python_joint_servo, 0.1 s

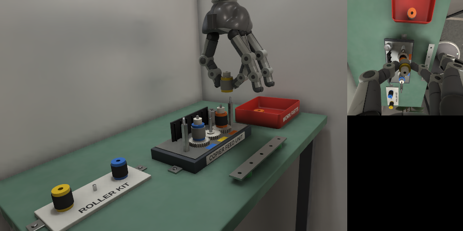R joints -18 38 -48 89 7 79 109, 629 -155 160, 0 0 -100, -98 -22 0, 25, tips 0 -26 175, 30 92 177, 0 22 178, -30 92 177. Torso joints 687. Camera 180 319 276, 79 -54 -30, -58 -81 -9
arm.servo_j([-0.310, 0.667, -0.838, 1.548, 0.129, 1.379, 1.898])
arm.gripper.move(0.025)
arm.move_thumb(0.000, -0.026, 0.175)
arm.move_index(0.030, 0.092, 0.177)
arm.move_middle(0.000, 0.022, 0.178)
arm.move_ring(-0.030, 0.092, 0.177)
torso.move(0.687)

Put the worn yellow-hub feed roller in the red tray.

arm.servo_j([-0.184, 0.718, -0.817, 1.456, 0.131, 1.424, 1.809])
arm.gripper.move(0.010)
arm.move_thumb(0.000, -0.002, 0.166)
arm.move_index(0.030, 0.091, 0.177)
arm.move_middle(0.000, -0.014, 0.161)
arm.move_ring(-0.030, 0.091, 0.177)
